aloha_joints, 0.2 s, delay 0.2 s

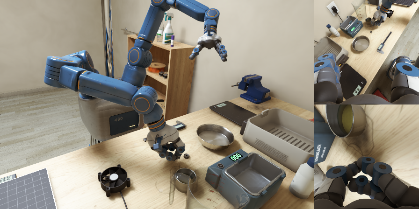R joints 25 68 59 76 104 -53 0, 651 -58 38, 35 31 -89, -64 -62 -46, 0, tips 0 -20 115, 16 -8 110, -16 -19 89. L joints 17 -3 -6 105 32 57 -7, 444 288 303, 53 -52 -67, -78 -62 -14, 115, tips 0 72 116, 15 -71 117, -15 -71 117. Torso joints 153. Camera 1033 -416 495, -72 53 -46, 57 82 6
[0.289, -0.058, -0.112, 1.839, 0.552, 0.991, -0.119, 1.00, 0.000, 0.072, 0.116, 0.015, -0.071, 0.117, -0.015, -0.071, 0.117, 0.432, 1.190, 1.024, 1.331, 1.822, -0.928, -0.001, 0.00, 0.000, -0.020, 0.115, 0.016, -0.008, 0.110, -0.016, -0.019, 0.089, 0.153]

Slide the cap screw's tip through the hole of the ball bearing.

[0.289, -0.058, -0.112, 1.838, 0.552, 0.991, -0.120, 1.00, 0.000, 0.072, 0.116, 0.015, -0.071, 0.117, -0.015, -0.071, 0.117, 0.468, 1.237, 1.104, 1.248, 1.912, -1.028, -0.433, 0.00, 0.000, -0.017, 0.115, 0.014, -0.010, 0.107, -0.015, -0.019, 0.089, 0.153]
